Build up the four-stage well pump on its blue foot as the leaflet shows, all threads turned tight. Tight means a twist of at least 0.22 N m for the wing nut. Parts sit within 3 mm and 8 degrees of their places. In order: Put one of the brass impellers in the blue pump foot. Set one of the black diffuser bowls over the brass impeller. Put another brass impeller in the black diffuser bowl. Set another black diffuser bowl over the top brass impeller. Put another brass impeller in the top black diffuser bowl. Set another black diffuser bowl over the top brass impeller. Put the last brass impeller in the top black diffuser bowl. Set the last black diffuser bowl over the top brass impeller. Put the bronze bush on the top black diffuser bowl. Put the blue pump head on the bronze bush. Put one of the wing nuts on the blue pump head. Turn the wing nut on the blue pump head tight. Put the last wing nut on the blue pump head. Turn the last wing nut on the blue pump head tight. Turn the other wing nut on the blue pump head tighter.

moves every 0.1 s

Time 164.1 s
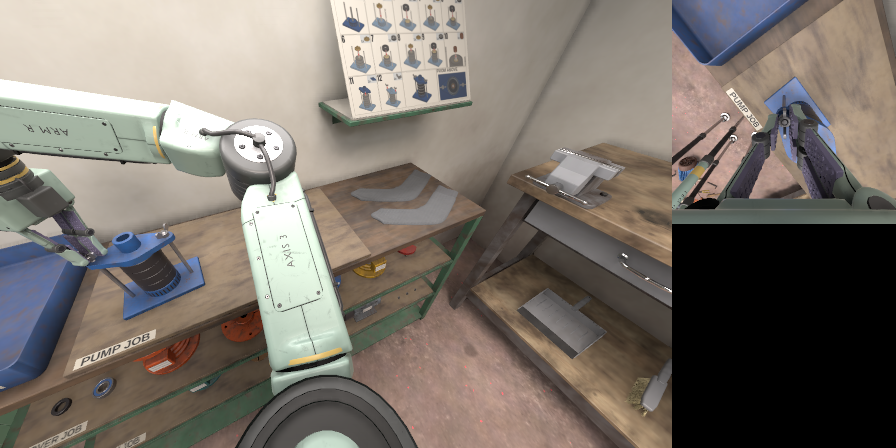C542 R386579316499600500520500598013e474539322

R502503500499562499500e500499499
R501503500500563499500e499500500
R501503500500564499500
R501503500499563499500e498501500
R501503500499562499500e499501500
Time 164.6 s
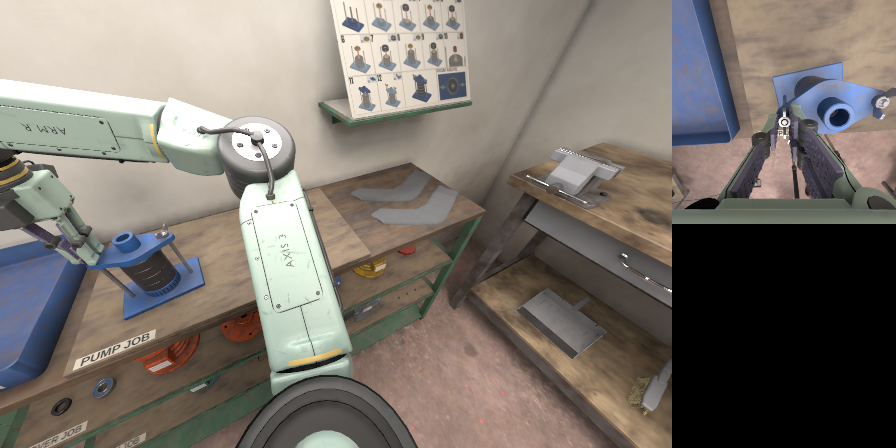C542 R386579316499600500597501526013e474538322

R501503500499564499500e498506502
R501503500500564499500e499500500
R501503500500563499500e499503501
R501503500500561500500e500500500
R501503500499550500500
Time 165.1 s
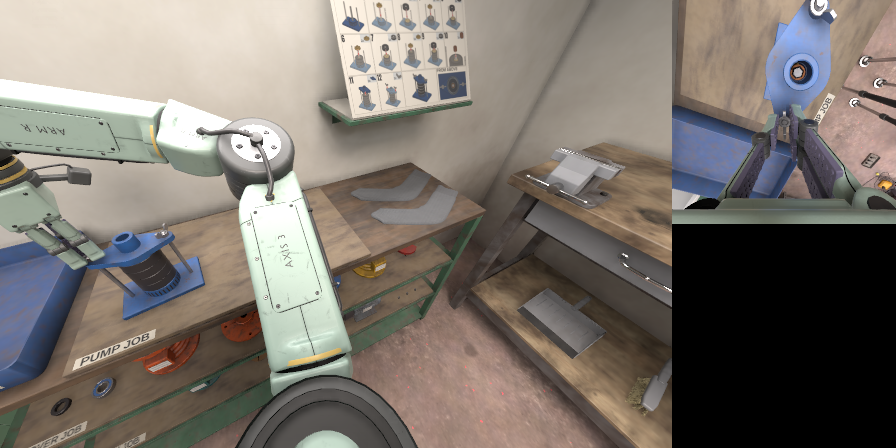C542 R386579316500600501568501426013e473539322

R501503500499536500500
R500502500500520499500
hold
hold
hold
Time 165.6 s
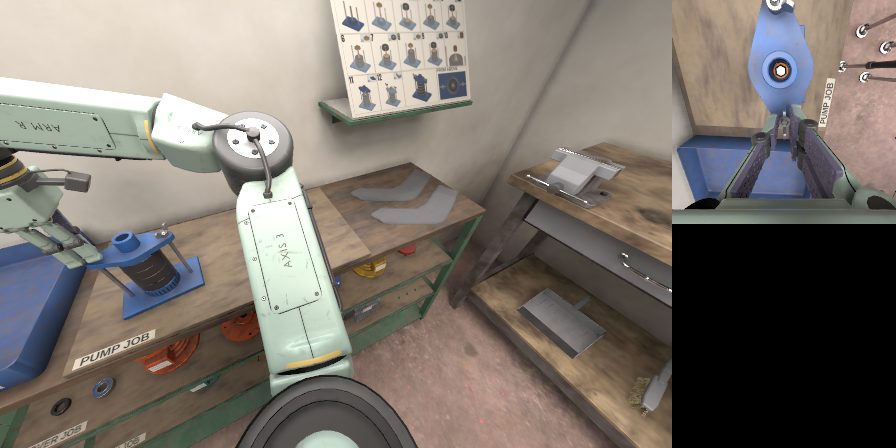C542 R386579316500600501548501412013e474537321

R500499500499491500529
R500494500499479500500
R500489500500461500500
R500487498500447500500
R501491499500440499500e493513505
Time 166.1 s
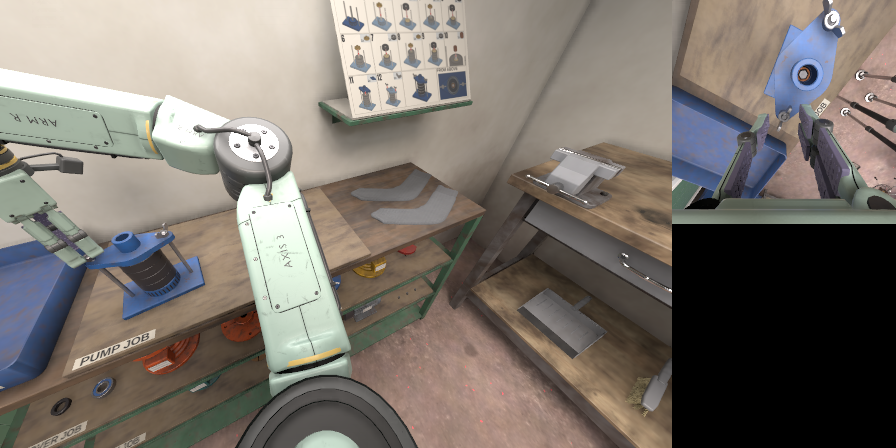C542 R386575316500600500590500456042e473539321

R501495500500438499500
R500498500500438500500
R500499499500439500500
R501500499500438500500
R501500500500437500500
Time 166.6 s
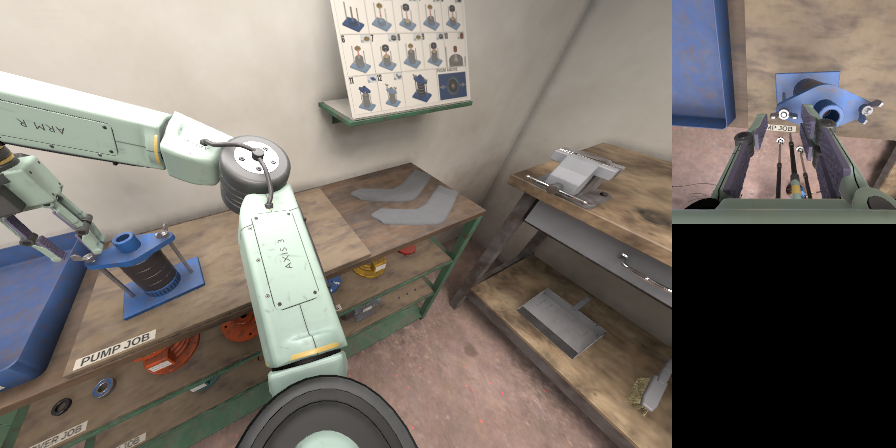C542 R386574315500600500579500561042e470546324

R501500500500438500500e500502501
R501500500500439500500
R501500500500439500500e501500500
R500500501500438500500e501498499
R500500501500439500500
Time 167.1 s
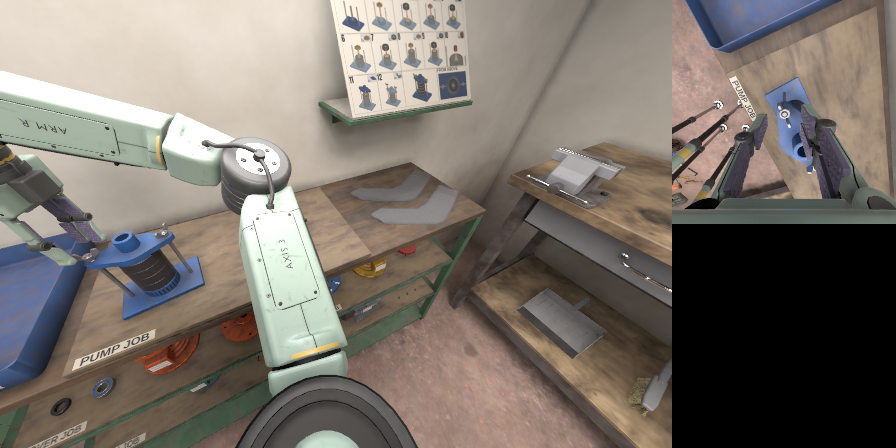C542 R387574316500600500482500598042e470546324

R500499501500438500500e501497499
R500500501500437500500
R501499501500438500500
R500501501500438500500e500498500
R499500501500438499500
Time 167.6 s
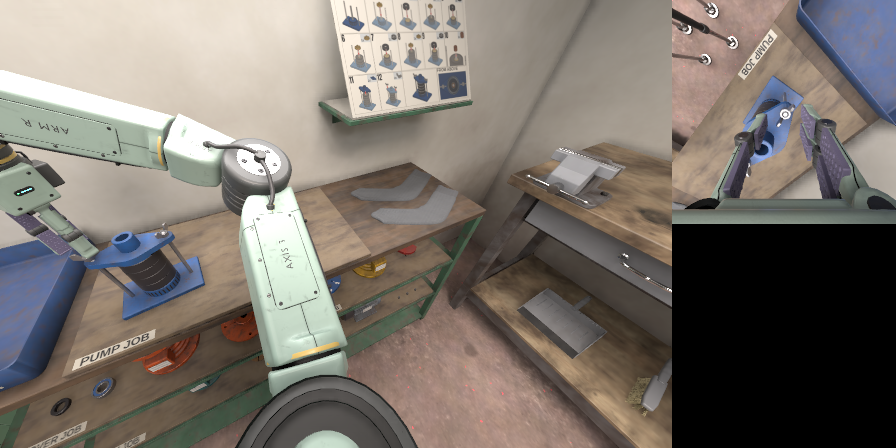C542 R387574316500600500404500527042e470547324

R500499500500439500500e498501500
R499501500500439500500e500498499
R499502501500438500500
R499503500500438500500e501499500
R499508500500439500500e502501501
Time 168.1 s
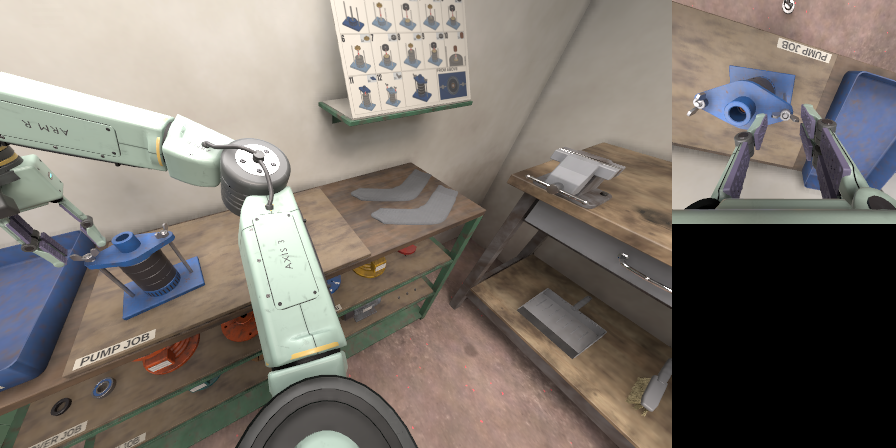C542 R386575316500600500433500426042e470547324

R500511500500440500500
R500511500500451500500
R499509500500465500500
R500505499500481500500
R500502499
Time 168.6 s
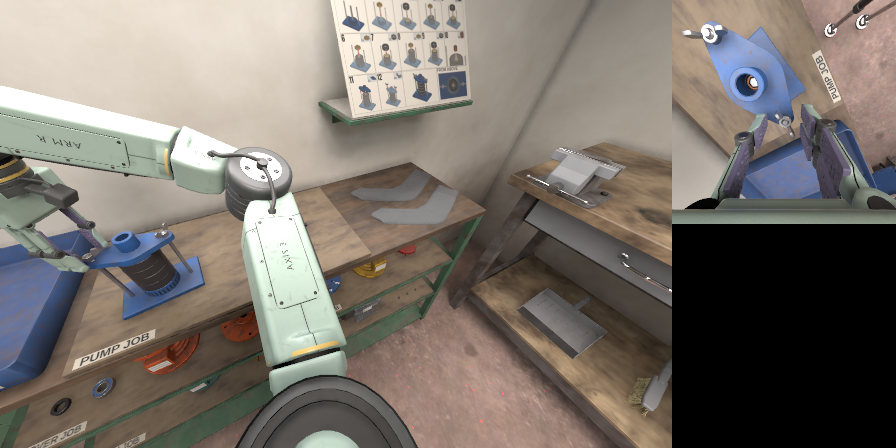C542 R386579316500600500491500400042e469551326

hold
R500500501500500500500
R500500500
R500500500500500500460
R500500500500501500460
R500500500500503500460
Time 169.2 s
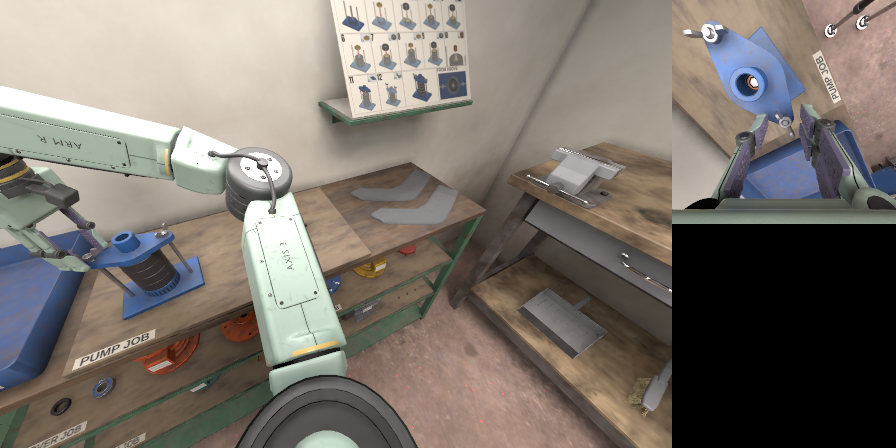C542 R386579316500600500491500400038e469551326

R500500500500505500462
R500500500500507500500
R501500501501514500500
R501500502501523500500
R501500501500538500500
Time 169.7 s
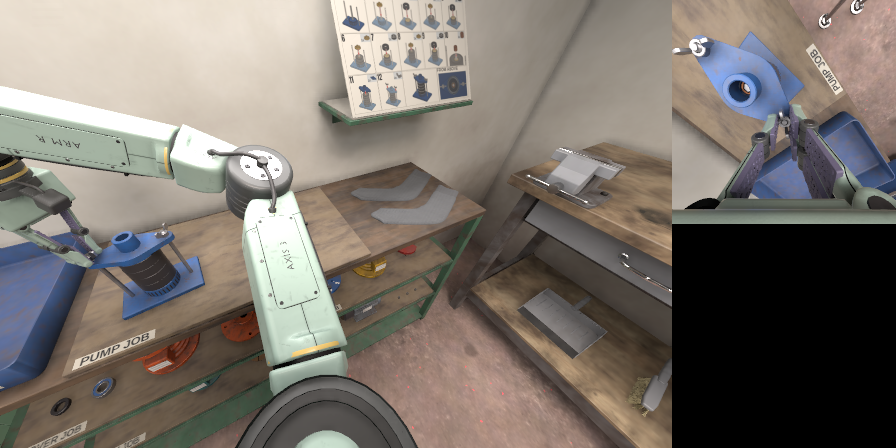C542 R386579316500600500471500404014e470550325

R501500501500552500500
R502500501500559500500
R502500501500562500500
R502500501500562500500
R502500501500561500500
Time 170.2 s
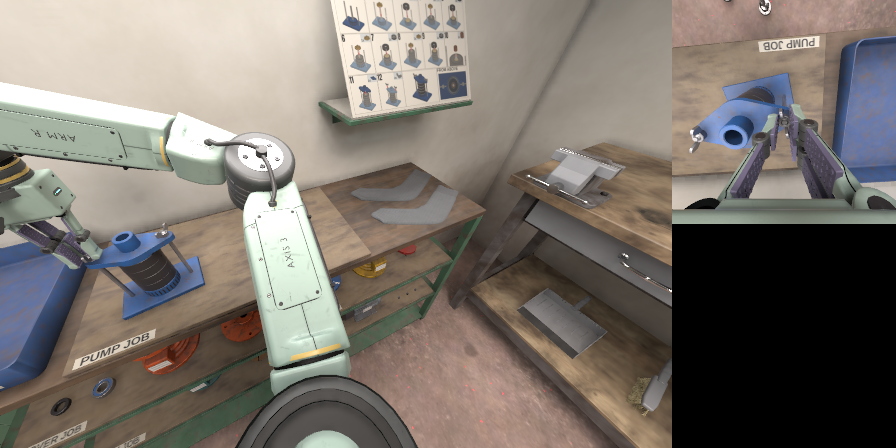C542 R386579316500600500403500474013e472544324

R502500501500562500500
R502500500500561500500
R502500500500563500500e503492497
R502500500500562500500e502494498
R502500500500561500500e500501501
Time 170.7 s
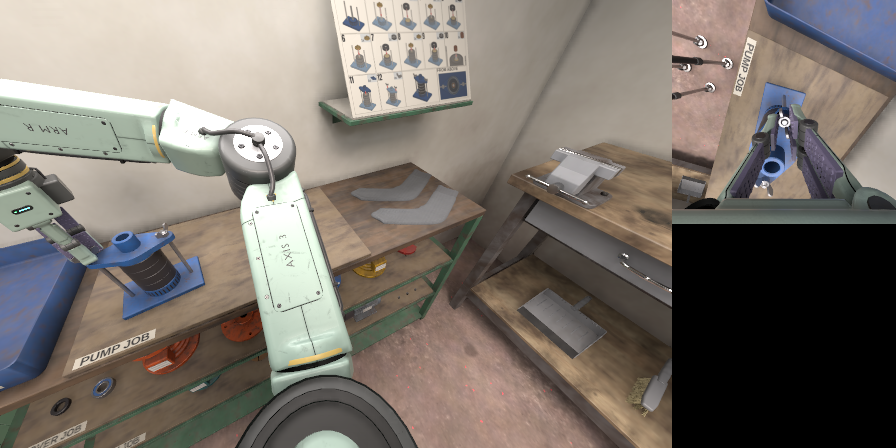C542 R386579316500600500432500574013e474539322

R502500500500562500500
R502500500500562500500e500501501
R502500499500563500500e500499500
R502500499500562499500e498504502
R501500499500561499500e499501500
